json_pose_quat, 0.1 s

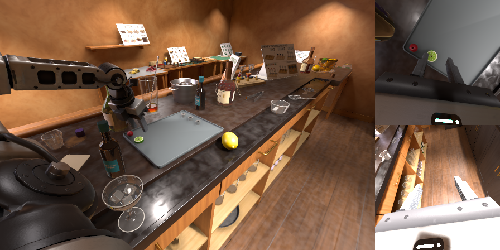R 530 -232 247, 84 12 -53, 14 -99 0, 76. L 320 573 75, 31 13 -94, 39 -92 0, 42. Base. Head 48 30. Camera 100 67 382, 58 64 -50, 74 -67 0
{"right": {"position": [0.530, -0.232, 0.247], "rotation": [0.033, -0.873, -0.060, -0.484], "gripper": 0.076}, "left": {"position": [0.320, 0.573, 0.075], "rotation": [0.032, -0.966, -0.196, -0.169], "gripper": 0.042}, "base": [0.000, 0.000, 0.000], "head": [0.837, 0.523]}

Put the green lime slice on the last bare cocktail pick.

{"left": {"position": [0.318, 0.585, 0.066], "rotation": [0.030, -0.968, -0.180, -0.170]}, "head": [0.834, 0.523]}
